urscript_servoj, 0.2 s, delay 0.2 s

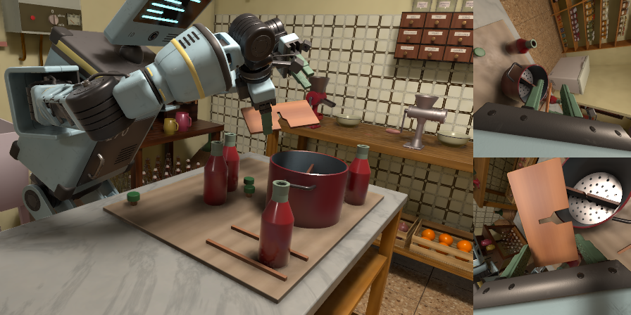R joints 126 32 -65 71 -67 94 13, 592 -132 242, -2 59 -81, 56 -66 -50, 86. L joints 127 25 -62 88 -112 70 95, 659 39 324, 69 -48 -54, 18 -61 77, 34. Torso joints 358. Base. Camera 830 -927 393, -33 90 -30, 93 36 6
servoj([2.1939, 0.5526, -1.1274, 1.2477, -1.1729, 1.6378, 0.2285]) # right
rq_move(56) # right
servoj([2.2163, 0.4360, -1.0872, 1.5379, -1.9507, 1.2172, 1.6523]) # left
rq_move(176) # left
set_torso([0.358])
set_base([0.000, 0.000, 0.0000])

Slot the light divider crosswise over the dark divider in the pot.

servoj([2.2461, 0.3666, -1.1257, 1.0276, -1.1789, 1.5643, 0.3597]) # right
rq_move(79) # right
servoj([2.2165, 0.4313, -1.0834, 1.5360, -1.9588, 1.2145, 1.6762]) # left
